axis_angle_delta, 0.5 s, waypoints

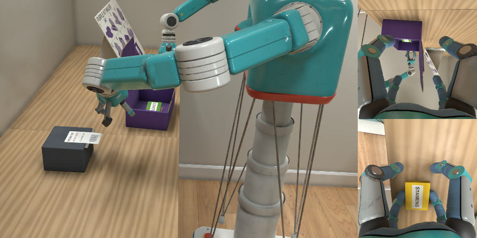R 419 -384 821, -5 26 -97, 79 -58 -20, 63, tips 0 -38 123, 37 0 123, 0 39 123, -39 0 123. L 476 227 953, -2 -78 -62, 66 46 -59, 92, tips 0 53 123, 54 0 124, 0 -53 123, -53 0 123. Base. Camera 210 1267 1433, 8 -89 -45, -99 -12 6

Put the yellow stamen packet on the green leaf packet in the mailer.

right position: 0.1 -0.3 1.3; gripper: 5.8; thumb: 0.0 0.2 0.0; index: 0.0 0.0 0.0; middle: 0.0 -0.3 0.0; ring: 0.4 0.0 0.0
left position: 0.0 0.0 0.0; gripper: 9.2; thumb: 0.0 0.0 0.0; index: 0.0 0.0 0.0; middle: 0.0 -0.1 0.1; ring: 0.0 0.0 0.0
base: 0.0 0.0 0.0
